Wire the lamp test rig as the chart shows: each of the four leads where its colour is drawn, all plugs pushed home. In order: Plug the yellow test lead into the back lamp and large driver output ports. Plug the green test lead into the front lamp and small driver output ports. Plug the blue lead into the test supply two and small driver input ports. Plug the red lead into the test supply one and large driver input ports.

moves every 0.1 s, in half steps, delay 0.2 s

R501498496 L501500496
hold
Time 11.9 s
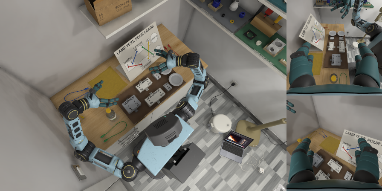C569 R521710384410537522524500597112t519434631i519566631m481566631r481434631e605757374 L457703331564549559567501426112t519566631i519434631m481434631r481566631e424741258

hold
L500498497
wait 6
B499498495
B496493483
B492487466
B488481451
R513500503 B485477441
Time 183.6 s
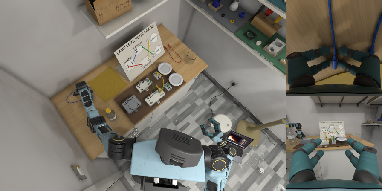C569 R612774304443489582582502557060t519462631i519538631m481538631r481463631e600757201 L395814364493600498471500596014t519515610i519485609m481484609r481516609e434752298

Lt500495499i500505499m500500501r500500501
Lt500495500i500505500m500499500r500501500
Lt500495500i500505500
Lt500500499i500500499m500501500r500499500
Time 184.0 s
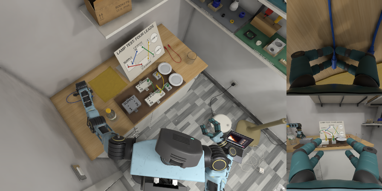C569 R612774304443489582582502557060t519462631i519538631m481538631r481463631e600757201 L395814364493600498471500596003t519509609i519490609m481487609r481513609e434752298

Lt500499498i500503497m500505498r500495498
Lt500498498i500504497m500506498r500494498
hold
hold
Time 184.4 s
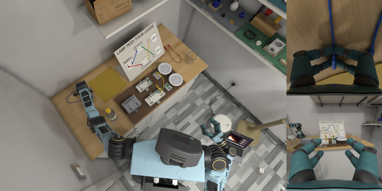C569 R612774304443489582582502557060t519462631i519538631m481538631r481463631e600757201 L395814364493600498471500596000t519506609i519492609m481487609r481513609e434752298

hold
L501498498t500496497i500505496m500507496r500493496
L501492498i500507495m500509495r500491495
L501486498t500496497
L500478497t500496497
L500476497
L501472498
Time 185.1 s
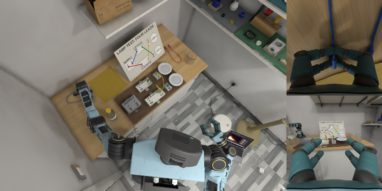C569 R612774304443489582582502557060t519462631i519538631m481538631r481463631e600757201 L395814364493600498471500596000t519505608i519494608m481488609r481512609e434752298

L501472498
L501464498500502500500
L504442498503506500500
L509416502507514498500
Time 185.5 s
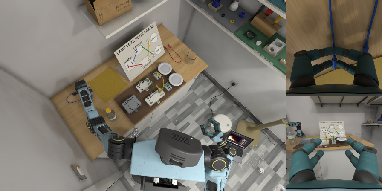C569 R612774304443489582582502557060t519462631i519538631m481538631r481463631e600757201 L395809364493600498471500596000t519505608i519494608m481489609r481511609e433752297

L515392507517536498500
L523378510528560497500
L532374515536576500500e471500459
L539376515540584504500e471496462
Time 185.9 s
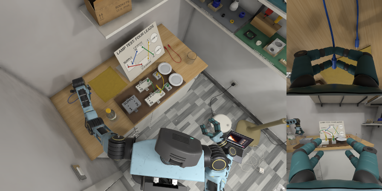C569 R612774304443489582582502557060t519462631i519538631m481538631r481463631e600757201 L396796365494600503480495598000t519505608i519494608m481489609r481511609e431752294

L545382518541584507500
L550384517541584510500
L555386518543584514500
L559386516545584518500
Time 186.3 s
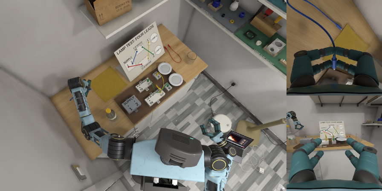C569 R612774304443489582582502557060t519462631i519538631m481538631r481463631e600757201 L402774369499596528528473592000t519505608i519494608m481489609r481511609e427752287

L564386513545582520500
L568386511545580523500
L574388510547578527500
L578388508548576530500
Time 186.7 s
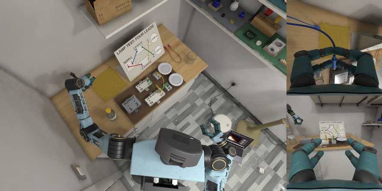C569 R612774304443489582582502557060t519462631i519538631m481538631r481463631e600757201 L413754372510586550571459557000t519505608i519494608m481489609r481511609e425751285

L582388506549574531500
L584388503549574534500
L587388503553572537500
L591388501553570539500
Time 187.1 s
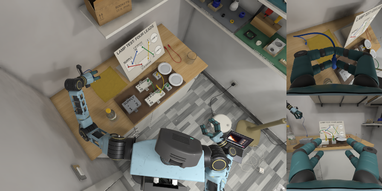C569 R612774304443489582582502557060t519462631i519538631m481538631r481463631e600757201 L425736374520574564592464512000t519505608i519494608m481489609r481511609e424750287

L595388499555568541500
L598390499556566542500
L601392496556564542500
L603392495558562543500
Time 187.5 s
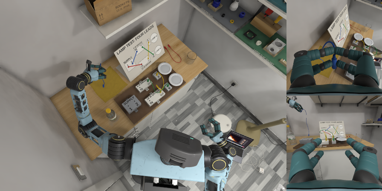C569 R612774304443489582582502557060t519462631i519538631m481538631r481463631e600757201 L443714375536558573591495459000t519505608i519494608m481489609r481511609e423745292

L605394494556558545500t500499499i500502498m500504497r500496497
L606396495558556546500t500501500i500500499m500503499r500497499
L609398495559554544500m500503498
L613400495558554543500r500497498
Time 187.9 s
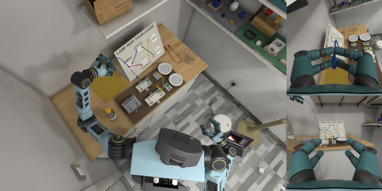C569 R612774304443489582582502557060t519462631i519538631m481538631r481463631e600757201 L459697375549546574569531435000t519505608i519494608m481488609r481511609e423737299

L615402497558552543500r500497498
L619406498558548543500t500499499
L621410499556546542500
L624414499555542541500
